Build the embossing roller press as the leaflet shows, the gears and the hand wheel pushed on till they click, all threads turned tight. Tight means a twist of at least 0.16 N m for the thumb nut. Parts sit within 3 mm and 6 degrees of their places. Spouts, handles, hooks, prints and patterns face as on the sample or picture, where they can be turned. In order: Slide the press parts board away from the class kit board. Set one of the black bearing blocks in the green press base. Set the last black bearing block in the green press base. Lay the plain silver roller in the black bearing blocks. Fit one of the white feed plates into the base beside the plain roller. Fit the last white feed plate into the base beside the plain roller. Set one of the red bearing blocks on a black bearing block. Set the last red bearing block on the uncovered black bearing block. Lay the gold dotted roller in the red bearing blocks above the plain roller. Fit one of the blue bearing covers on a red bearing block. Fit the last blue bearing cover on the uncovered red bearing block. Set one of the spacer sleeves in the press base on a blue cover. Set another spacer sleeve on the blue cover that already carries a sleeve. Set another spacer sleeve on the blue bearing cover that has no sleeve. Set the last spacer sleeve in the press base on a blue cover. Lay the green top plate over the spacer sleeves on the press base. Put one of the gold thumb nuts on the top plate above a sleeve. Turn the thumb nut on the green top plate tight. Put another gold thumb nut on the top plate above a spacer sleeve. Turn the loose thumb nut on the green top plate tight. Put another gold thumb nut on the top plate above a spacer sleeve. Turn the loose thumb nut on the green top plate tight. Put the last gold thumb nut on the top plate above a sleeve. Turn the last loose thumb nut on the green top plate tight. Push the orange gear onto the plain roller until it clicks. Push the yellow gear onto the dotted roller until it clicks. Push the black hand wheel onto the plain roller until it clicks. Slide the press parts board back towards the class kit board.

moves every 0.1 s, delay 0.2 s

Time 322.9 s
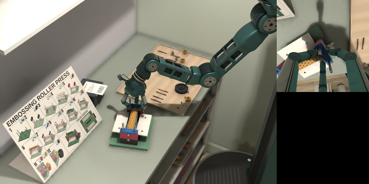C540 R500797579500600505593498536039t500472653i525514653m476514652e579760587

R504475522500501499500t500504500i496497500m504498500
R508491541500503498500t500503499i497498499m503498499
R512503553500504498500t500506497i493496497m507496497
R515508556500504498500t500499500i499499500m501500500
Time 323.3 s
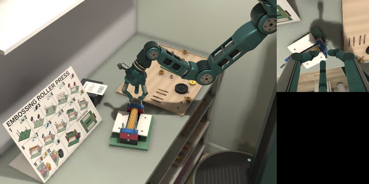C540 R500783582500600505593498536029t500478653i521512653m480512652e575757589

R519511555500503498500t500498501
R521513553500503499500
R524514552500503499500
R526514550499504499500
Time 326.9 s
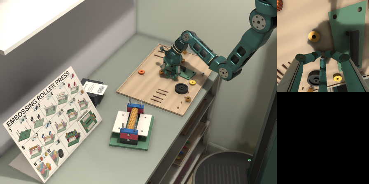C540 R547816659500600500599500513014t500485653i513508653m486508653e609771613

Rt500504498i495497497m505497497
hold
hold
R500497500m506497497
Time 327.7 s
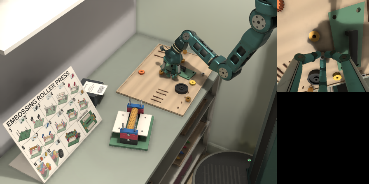C540 R547815659500600500599500514012t500485652i512507651m487507651e609771614

R500487500i494497497
R500491500i493497496m507496496
Rt500505497
hold
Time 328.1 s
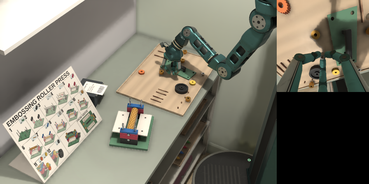C540 R547810659500600500599500513012t500485652i512507651m487507651e608771614

hold
R499486501i493496497m508496496
R497471500
R490460495500498501500i492496496
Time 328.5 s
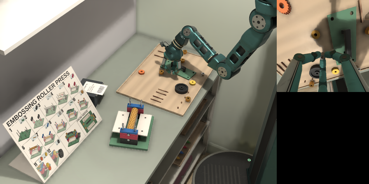C540 R547809659500600500599500513012t500485651i512507651m487507651e608771615

R482457488499495501500t500506498i492496496
R473460479499491500500
R466466469499489499500
R463476461500487499500
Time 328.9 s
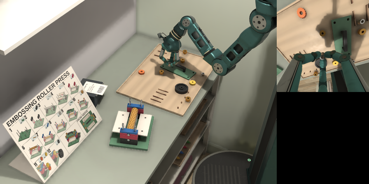C540 R542792655499600500598501518012t500485651i512507651m487507651e603768618

R463483456500486500500
R465489453500486500500
R467492451499486500500
R470496449499486500500
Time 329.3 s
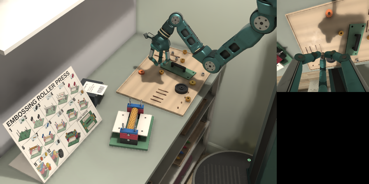C540 R527783638500600500593500537012t500486651i512507651m487507651e591763617

R472497447500486501500
R476500445500486501500
R478500444500486501500
R482502444499486500500
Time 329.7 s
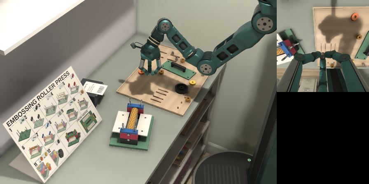C540 R515781617500600500584500555012t500486651i512507651m487507651e582760609

R485503446499487500500
R489503450500489500500
R492503457500490501500
R495503465500492501500
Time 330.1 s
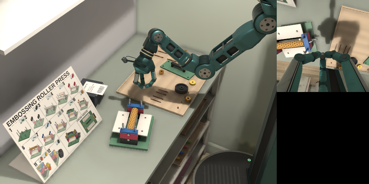C540 R509782593500600500571500570012t500486651i512507651m487507651e577759600

R497502474499494500500
R499501485
hold
hold
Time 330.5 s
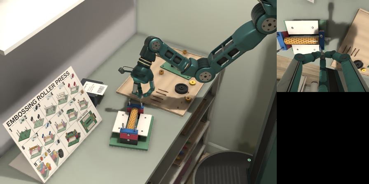C540 R507783580500600500564500577012t500486651i512507651m487507651e575758593

hold
hold
hold
R500502501
R499504501
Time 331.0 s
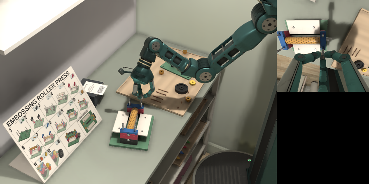C540 R507783579500600500564500577012t500486651i512507651m487507651e576758592

R499506501
R499506501
R500506501
R500506500
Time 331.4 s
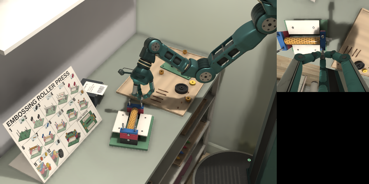C540 R507784579500600500564500577012t500486651i512507651m487507651e576758592

R500506500
R500505500
hold
hold
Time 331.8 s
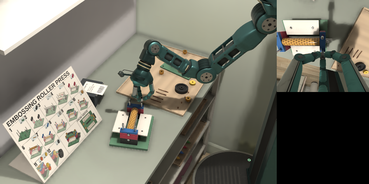C540 R507787580500600500564500577012t500486651i512507651m487507651e577759593

R500501500
R500509500
R500517500
R500519500
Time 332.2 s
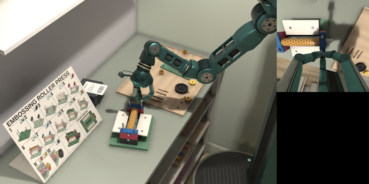C540 R507788580500600500564500577012t500486651i512507651m487507651e577759593

R500516500t500504498i494497497m507497497
R500510500t500501499i498499499m502499499
Rt500499500i501500500m499500500
Rt500499500i501501500m499501500
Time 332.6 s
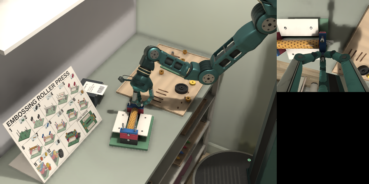C540 R506795580500600500564500577012t500486651i512507651m487507651e579761592

Rt500498500i502501500m499501500
hold
hold
Rt500499500
Rt500499501i502501501m498501501
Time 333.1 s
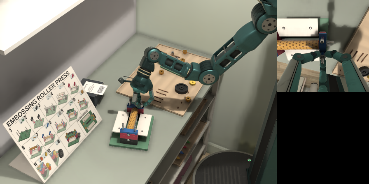C540 R507796580500600500564500577017t500482652i514508651m486508651e580761592

Rt500498501
Ri502501501
R500497500
R500486500
R500474501t500498500i502501500m498501500
R501469508500501500500
R503472518500504500500m498501500
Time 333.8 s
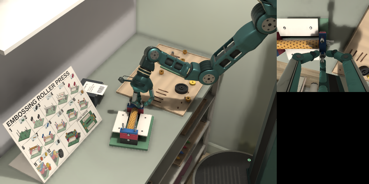C540 R507794580500600500564500577021t500481652i516509652m484509652e579760592

R508485535500509500500
R512498549500513500500
R517507556500514499500
R520509556500515500500
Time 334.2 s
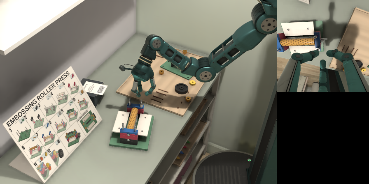C540 R508783587499600500568501573025t500479652i518510652m482510652e577759596

R523510554500515500500
R526511552501515500500
R530511551501516499500
R533511549500516499500
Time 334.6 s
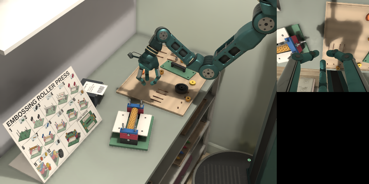C540 R515786610499600499582501557025t500479652i518510652m482511652e584763605

R535511547500516500500
R538512544501516500500
R541512541501516500500
R544512539501516499500
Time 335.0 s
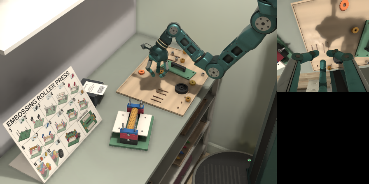C540 R526790629500600499592500539025t500479652i518510652m482511652e595767611

R546511536501517499500
R548511533500518499500
R551511529500518500500
R553511525501518500500
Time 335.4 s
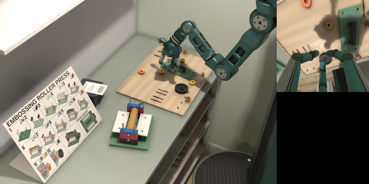C540 R546796649500600500599500513025t500479652i518510652m482511652e606771612

R554510520501518499500
R553509517500518499500
R549508512500516499500
R542507508501514499500
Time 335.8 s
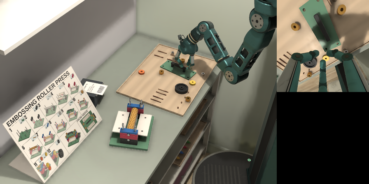C540 R568800660499600500599501487025t500479652i518510652m482511652e618774609

R534506504501512499500
R526504502500509499500
R515502501500505499500
hold
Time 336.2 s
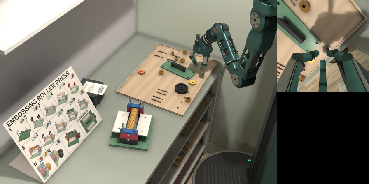C540 R586803664499600500594501466025t500479652i518510652m482511652e624776603

hold
hold
hold
R500514500
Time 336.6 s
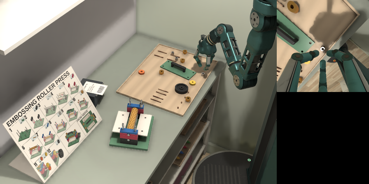C540 R590804664500600500592500462025t500479652i518510652m482511652e625776602

R500527500
R500531500
R500526500
R500516500
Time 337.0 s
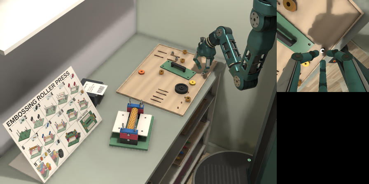C540 R590808665500600500592500462025t500479652i518510652m482511652e626776600

hold
hold
Rt500503500i498499500m502499500
Rt500508500i493496500m507496500
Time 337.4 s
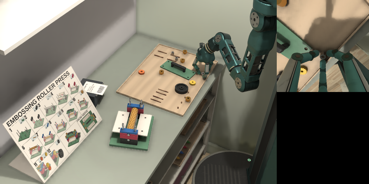C540 R590817665500600500592500462025t500479652i518510652m482511652e627776598

Rt500505500i492495500m504498500
Rt500505500i496498500m505497500
hold
Rt500504498i496498497m505497497
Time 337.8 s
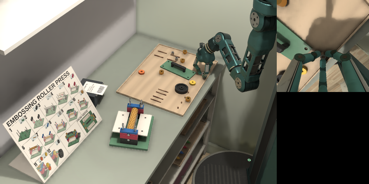C540 R590817665500600500592500462017t500484653i515508652m485509653e627776597

Rt500507497i491495495m509495495
Rt500506497i492495496
hold
hold
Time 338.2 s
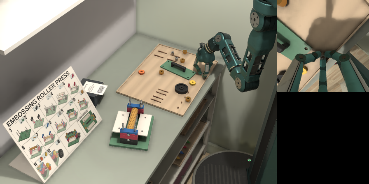C540 R590817665500600500592500462012t500486652i512507652m487508652e627776597

hold
R500497500
R500494500
R500490500
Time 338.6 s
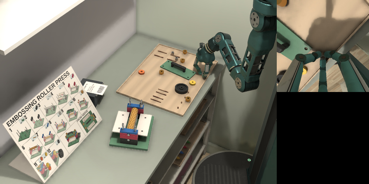C540 R590817665500600500592500462012t500486652i512507652m487508652e627776597

R500487500
R500485500
R500486500
R500491500
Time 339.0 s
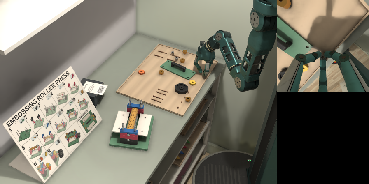C540 R590813665500600500592500462012t500486652i512507652m487508652e627776598

hold
hold
hold
R497487501500499500500
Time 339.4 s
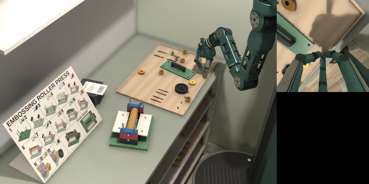C540 R590809665500600500592500462012t500486652i512507652m487508652e626776600

R492476501500497500500
R474476502500490500500
R456484501499483500500
R444489498499479499500
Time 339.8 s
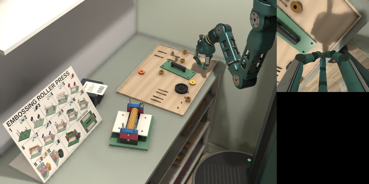C540 R587803665500600501594500465012t500486652i512507652m487508652e625776602

R441492493500478499500
R441493488500478500500t500506497i492496496m510495495
R442494484500478501500t500507496i490495495m511494494
R444493480500479501500t500508496
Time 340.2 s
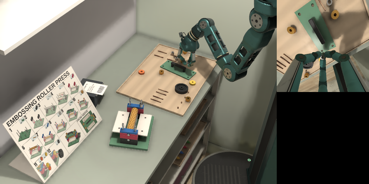C540 R564798663502600500600498494012t500486652i512507652m487508652e615773613

R446493476500480501500
R448493472500480501500
R449493468500481501500
R452493464500481500500
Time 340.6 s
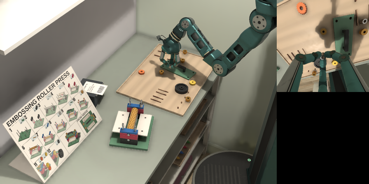C540 R541796653502600501597498525011t500487652i512507652m487508652e603768617

R454492461499481500500
R457492459499482501500
R459492456500483501500
R463491453500483501500
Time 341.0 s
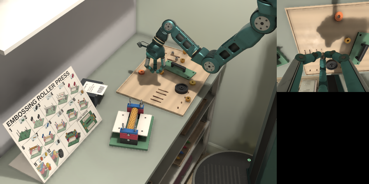C540 R522793637502600501586498550011t500487652i512507652m487508652e589763616

R466491451499483501500t500504498i493497497m508496496
R469491450499483501500t500505497i492497496m509495495
R471491448499483501500t500505498i493497497m508496496
R475490447500483501500t500505498i493497497
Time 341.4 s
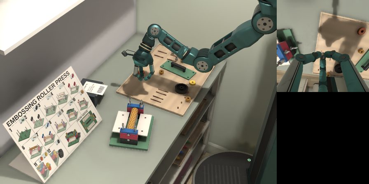C540 R507789617501600501571499570012t500486652i512507652m487508652e578757610

R479490447500484500500i493497497
R484491452499486500500i493497496
R487493458499489501500
R491494466499491501500i492497496m508495496
